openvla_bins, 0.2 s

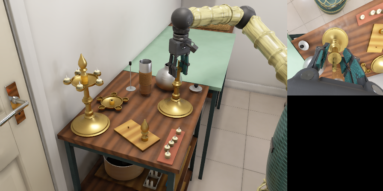R 152 -110 1157, 0 84 54, -88 26 -40, 43. Camera 727, 0 -85 -53

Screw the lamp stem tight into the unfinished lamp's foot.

128 128 128 127 60 83 98
